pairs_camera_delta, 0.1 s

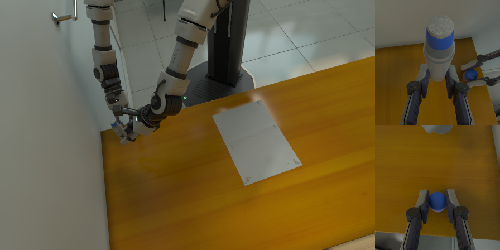R -223 11 871, 32 93 19, -93 34 -10, 25. L -202 36 763, -66 44 61, -9 -85 52, 24. Camera 771, -9 -51 -85

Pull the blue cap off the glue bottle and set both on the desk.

R: position x=+1 y=+9 z=+14 rotation rx=-0.1 ry=-0.1 rz=+0.2 grip=-24 | L: position x=+0 y=+0 z=+0 rotation rx=+0.0 ry=-0.1 rz=+0.0 grip=-9
